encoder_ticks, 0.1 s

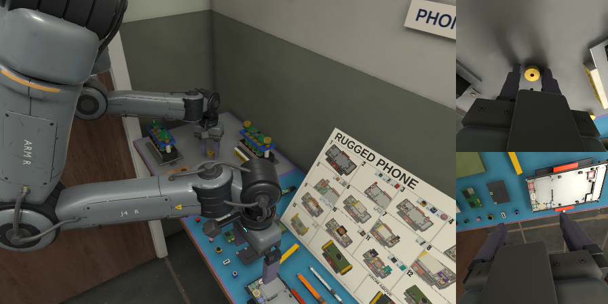R joints -29 -9 17 124 7 -94 -27, 240 -330 926, 0 0 -100, 0 -100 0, 94. L joints -2 -6 -12 82 37 -79 21, 399 172 816, 0 1 -100, 70 -71 0, 39. Torso joints 606. Base. Camera 0 -640 1497, 40 69 -60, 86 -51 -2
1715,1941,2243,3464,2129,980,1746,94,2029,1982,1908,2980,2464,1145,2285,39,606,0,0,2048

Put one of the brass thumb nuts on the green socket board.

1715,1941,2243,3464,2129,980,1746,94,2029,1982,1909,2979,2463,1147,2285,19,606,0,0,2048
